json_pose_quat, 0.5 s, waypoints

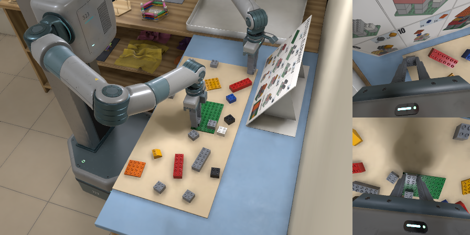R 591 -102 31, 0 0 -100, -11 99 0, 38. L 698 270 25, 0 0 -100, -7 -100 0, 30. Camera 1011 -942 1142, -34 56 -76, 90 43 -8
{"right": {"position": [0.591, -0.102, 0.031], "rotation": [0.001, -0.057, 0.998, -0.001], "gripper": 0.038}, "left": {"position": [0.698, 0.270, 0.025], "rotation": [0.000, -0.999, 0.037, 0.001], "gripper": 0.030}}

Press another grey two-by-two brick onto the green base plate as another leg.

{"right": {"position": [0.591, -0.162, 0.072], "rotation": [0.001, -0.024, 1.000, -0.001]}, "left": {"position": [0.688, 0.206, 0.075], "rotation": [-0.001, -0.983, 0.183, 0.000], "gripper": 0.020}}
